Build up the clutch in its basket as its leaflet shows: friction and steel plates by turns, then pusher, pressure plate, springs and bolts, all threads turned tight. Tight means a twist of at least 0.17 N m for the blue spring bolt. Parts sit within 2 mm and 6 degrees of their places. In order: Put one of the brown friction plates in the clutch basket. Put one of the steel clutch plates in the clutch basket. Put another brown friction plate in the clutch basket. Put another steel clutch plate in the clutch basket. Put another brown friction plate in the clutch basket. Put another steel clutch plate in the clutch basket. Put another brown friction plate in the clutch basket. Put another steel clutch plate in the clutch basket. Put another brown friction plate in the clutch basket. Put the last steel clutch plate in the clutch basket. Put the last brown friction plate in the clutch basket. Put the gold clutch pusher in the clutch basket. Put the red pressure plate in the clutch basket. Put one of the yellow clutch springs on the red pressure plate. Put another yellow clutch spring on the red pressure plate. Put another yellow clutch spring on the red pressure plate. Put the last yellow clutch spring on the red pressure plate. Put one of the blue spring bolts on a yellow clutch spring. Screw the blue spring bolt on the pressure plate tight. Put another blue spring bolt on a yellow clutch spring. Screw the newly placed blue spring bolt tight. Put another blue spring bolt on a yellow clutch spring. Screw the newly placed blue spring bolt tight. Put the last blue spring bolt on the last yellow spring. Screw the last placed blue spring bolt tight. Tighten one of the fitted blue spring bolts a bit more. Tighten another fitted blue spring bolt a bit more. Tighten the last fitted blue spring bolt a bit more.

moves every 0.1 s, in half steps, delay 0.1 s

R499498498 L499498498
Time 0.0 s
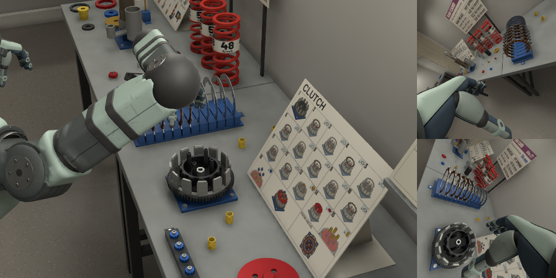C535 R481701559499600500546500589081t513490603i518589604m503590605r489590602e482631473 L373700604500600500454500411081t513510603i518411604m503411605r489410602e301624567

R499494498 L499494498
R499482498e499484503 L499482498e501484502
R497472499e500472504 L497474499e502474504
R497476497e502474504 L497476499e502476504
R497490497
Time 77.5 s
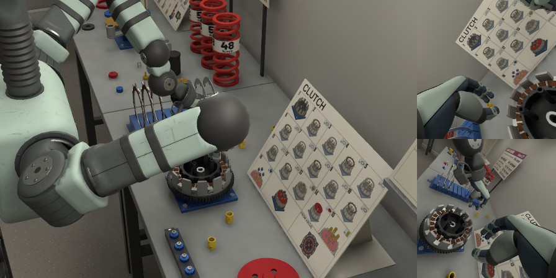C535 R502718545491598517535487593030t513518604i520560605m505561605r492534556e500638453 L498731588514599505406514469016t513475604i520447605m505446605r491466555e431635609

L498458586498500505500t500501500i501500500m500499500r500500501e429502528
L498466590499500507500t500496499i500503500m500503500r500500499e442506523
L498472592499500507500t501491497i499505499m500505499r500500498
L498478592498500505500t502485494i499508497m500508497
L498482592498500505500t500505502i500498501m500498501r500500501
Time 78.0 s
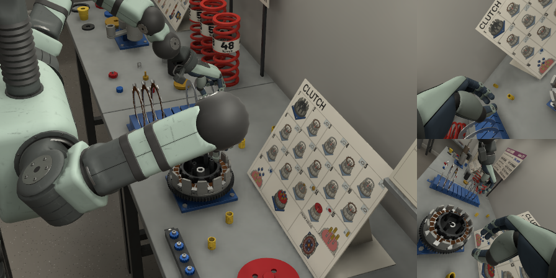C535 R502718546491598517535487593030t513518604i520560605m505561605r492534556e500638453 L497721612508600503405508469004t513467602i519451604m505450604r491466554e413635617

L499484594501500506500t499511504i501494502
L499490594501500506500
L498498592498500505500m500498501r500500501
L496510582498500505500
L498520571500500504500t500501500
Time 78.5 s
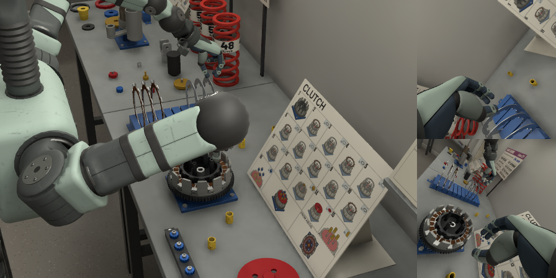C535 R502718545491598517535487593030t513518604i520560605m505561605r492534556e500638453 L497718639502600500405502469011t513472604i520448605m505448605r491466555e411638618

L499524548
L500522524
L499512507
hold
hold
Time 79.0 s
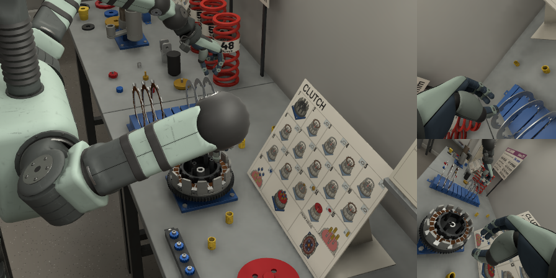C535 R502719546491598517535487593030t513518604i520560605m505561605r492534556e500638453 L497724651500600500405500469013t513473604i520448606m505448605r492466555e415643619

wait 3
L498498496
hold
hold
L497510497
L496524500
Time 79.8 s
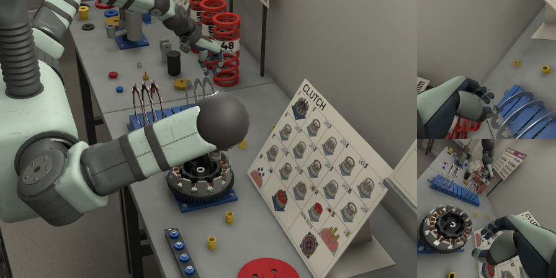C535 R502718545491598517535487593030t513518604i520560605m505561605r492534556e500638453 L497725651500600500405500469013t513473604i520448606m505448605r492466555e415643619

L496530500
L499526498t500499500i500502500m500501500
L498516496t500495500i500506500m500505500
L498506496
Lt500495500i500506500m500505500
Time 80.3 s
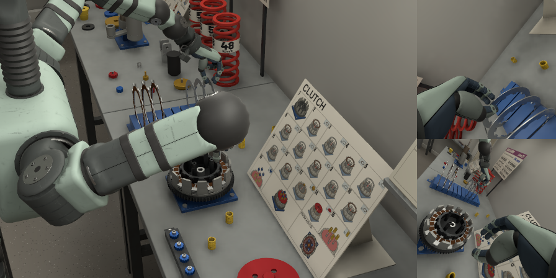C535 R502719546491598517535487593030t513518604i520560605m505561605r492534556e500638453 L496731651500600500405500469007t513471604i520451606m505451605r492466555e416646620

Lt500496500i500506500m500505500
Lt500496500m500505500
Lt500498500i500502499m500502500
Lt501487495i498507497m500505497r500500499
Lt503474487i496513494m499510493r500500497
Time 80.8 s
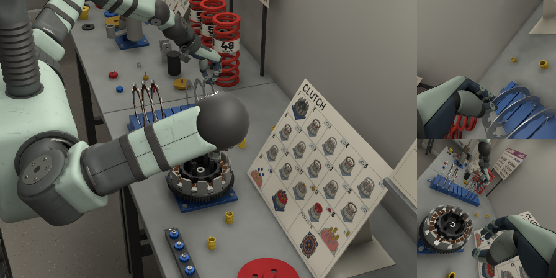C535 R502718545491598517535487593030t513518604i520560605m505561605r492534556e500638453 L496732651500600500405500469000t513467605i520456606m505456605r492466555e416646620

Lt505466479i495518491m498515490
Lt505468480
Li495519490r500500498
Lt505469481r500500498
L498494496r500500498
L498478496
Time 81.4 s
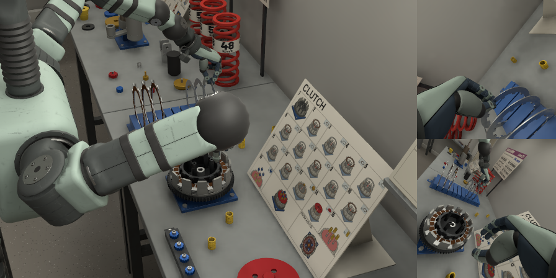C535 R502718546491598517535487593030t513518604i520560605m505561605r492534556e500638453 L496732651500600500405500469000t513465604i520457606m506457605r492466551e416646620

L497462499r500499498e493490499
L498450496
L499442492
L503442477r500499498
L512446458
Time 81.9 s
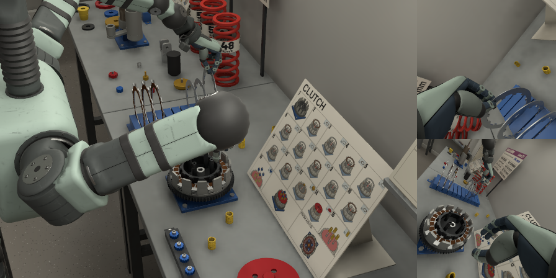C535 R502718546491598517535487593030t513518604i520560605m505561605r492534556e500638453 L496722650501600500405501469000t513465604i520457605m506456605r492465549e413642620

L521444437
L524442420
L520442411
L515442413498498501500
L504456433495494504500
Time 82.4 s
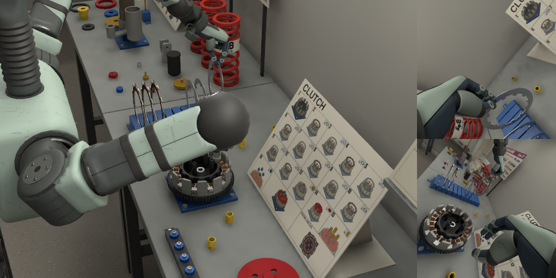C535 R502719545491598517535487593030t513518604i520560605m505561605r492534556e500638453 L502707633500600500405501469000t513465604i520457605m506456605r491464547e414631614

L493470453490488507500
L484478463482482510500
L479478468477478512500
L474482470475476513500
L469486470475474513500e497500499
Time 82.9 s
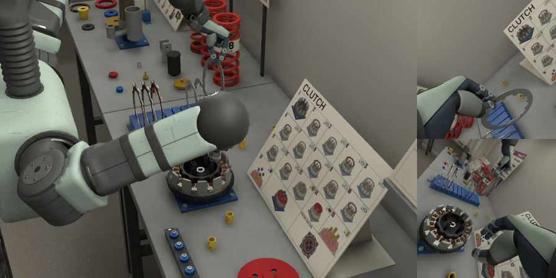C535 R502718546491598517535487593030t513518604i520560605m505561605r492534556e500638453 L500698619494599487410489457000t513465604i520457605m506456605r491464547e414624609

L466492467477474512500
L467500464478474514500
L472506466476476515500
L478510468475476513500
L479514472475474513500
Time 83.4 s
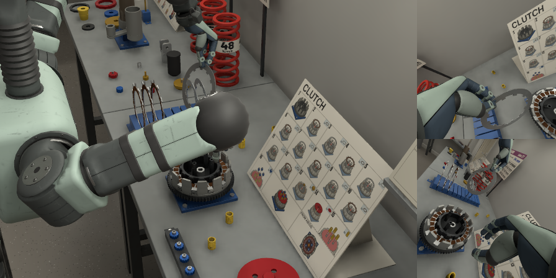C535 R502718545491598517534487593030t513518604i520560605m505561605r492534556e500638453 L492697610488592463426467442000t513465604i520457605m506456605r491464547e412624609

L478518470476474515500
L478520468476476515500
L481522467477476512500
L481526467477474512500
L482530469475474513500
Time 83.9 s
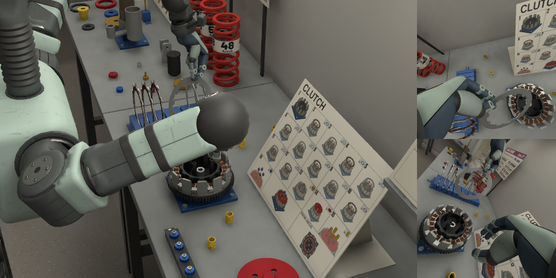C535 R502718545491598517535487593030t513518604i520560605m505561605r492534556e500638453 L486702601489579439447444437000t513465604i520457605m506456605r491464547e412628612

L487532469475476513500
L489534470475476513500
L491536474475474513500
L493538475477474512500
L497538477477476512500
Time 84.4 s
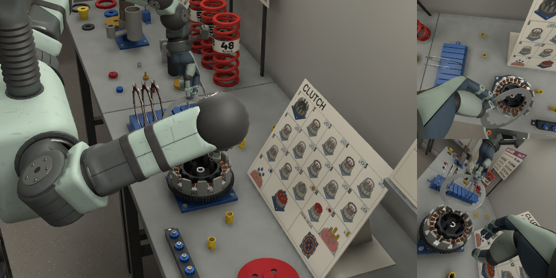C535 R502718545491598517535487593030t513518604i520560605m505561605r492534556e500638453 L483712592499559419473422443000t513465604i520457605m506456605r491464547e413637618

L498538481475476513500
L499538483475474513500
L501538482478474514500
L504540483478476514500
L504540485477476512500
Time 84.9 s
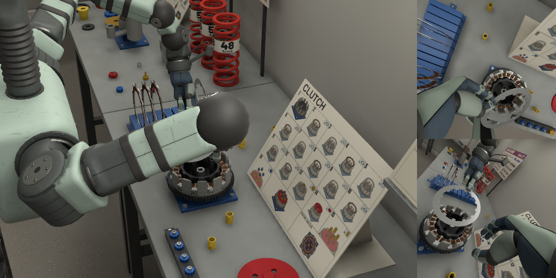C535 R502718546491598517535487593030t513518604i520560605m505561605r492534556e500638453 L484722587511542410494410457000t513465604i520457605m506456605r491464547e414645620

L504532489482480508500
L501524493487486506500
L499510494
L498500496498498501500
hold
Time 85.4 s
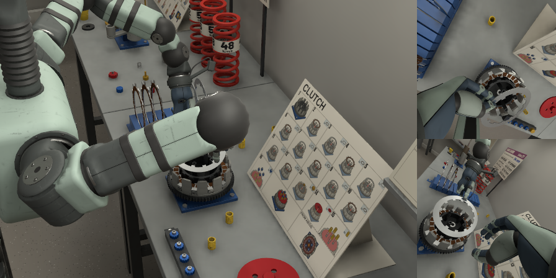C535 R502718546491598517535487593030t513518604i520560605m505561605r492534556e500638453 L485729585523529407507404472000t513465604i520457605m506456605r491464547e416653622

hold
L500510500501498502500
L502520499503496503500
L502526499503496503500
L501528497501496502500
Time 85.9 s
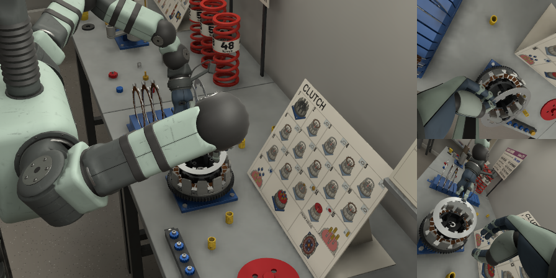C535 R502718546491598517535487593030t513518604i520560605m505561605r492534556e500638453 L486733585524531408509405470000t513465604i520457605m506456605r491464547e418654622

L500526496
L498520496
L498510496
hold
L499498498
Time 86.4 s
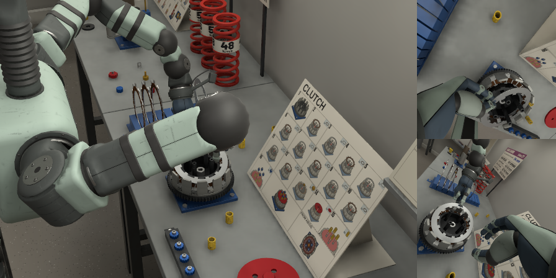C535 R502718546491598517535487593030t513518604i520560605m505561605r492534556e500638453 L486738585525531408511405471000t513465604i520457605m506456605r491464547e419656622

hold
Lt504475487i496514494m498512493
Lt501491497i499505498m499504498
Lt500501500i501500500m500499500
L498498501i501500500
